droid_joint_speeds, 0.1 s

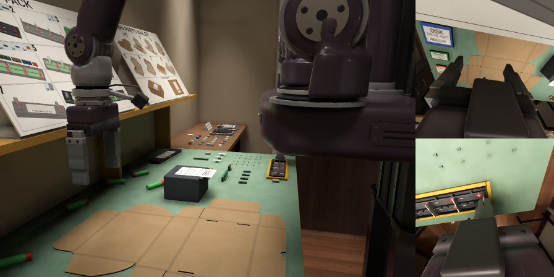R joints 82 84 -9 74 0 31 -84, 126 -678 37, 0 -1 -100, 2 -100 1, 1. L joints -5 32 21 101 0 26 5, 442 156 199, 0 0 -100, 0 -100 0, 94. Torso joints 806. Base. Camera 95 670 384, 24 -95 -21, -97 -25 1

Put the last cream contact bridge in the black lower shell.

[0.00, 0.08, 0.00, -0.08, 0.00, 0.01, 0.00, 1.00, 0.00, 0.00, 0.00, 0.00, 0.00, 0.00, 0.00, 0.00, 0.000, 0.000, 0.000, 0.00]
